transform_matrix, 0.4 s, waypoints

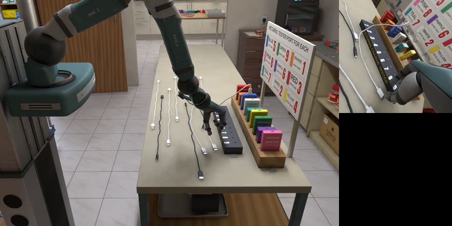R 598 127 77, 6 -13 -99, 92 40 0, 17, tips 15 24 125, 15 68 126, 6 43 74. Base. Camera 444 -826 639, -2 89 -45, 100 2 -1
matrix: -0.392 0.918 0.056 0.598 0.908 0.396 -0.133 0.127 -0.144 -0.001 -0.990 0.077; gripper: 0.017; thumb: 0.015 0.024 0.125; index: 0.015 0.068 0.126; middle: 0.006 0.043 0.074
base: 0.000 0.000 0.000

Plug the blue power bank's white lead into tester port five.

matrix: -0.378 0.924 0.052 0.590 0.916 0.382 -0.123 0.125 -0.133 0.001 -0.991 0.013; gripper: 0.013; thumb: 0.015 0.026 0.124; index: 0.015 0.067 0.125
